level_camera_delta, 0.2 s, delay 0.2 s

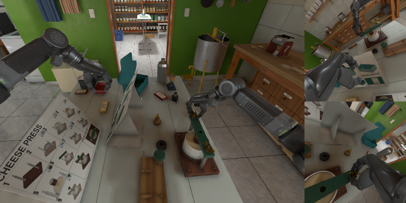R 209 476 503, 0 100 0, -72 0 69, 21, tips 12 27 124, 24 62 125, 6 64 125, -10 43 56, -22 42 51. L -222 330 500, 0 100 0, -95 0 -30, 31, tips 15 -24 124, 23 -70 125, 6 -70 125, -10 -40 66, -22 -40 59. Base. Camera 667, 0 62 78, 100 0 0

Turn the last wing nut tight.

R498501499500500500510t502495500i500509500m500508500r500498508l501498506 L500500500500500500499t500500500i500500500m500500500r500500499l500500500 B500500500
